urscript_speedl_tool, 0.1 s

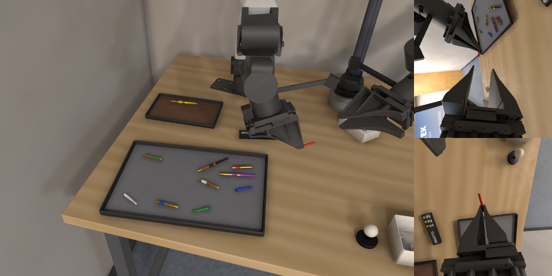R 190 482 556, 33 91 -26, -1 -27 -96, 5. L 289 454 599, -79 45 -43, 38 89 24, 36. Camera 1398, 0 64 77, 100 0 0

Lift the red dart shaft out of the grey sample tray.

speedl(in_tool([0.185, -0.077, 0.008, -0.01, 0.20, -0.28]), a=5) # right
rq_move(255) # right
speedl(in_tool([0.000, 0.000, 0.000, 0.00, 0.00, 0.00]), a=5) # left
rq_move(133) # left
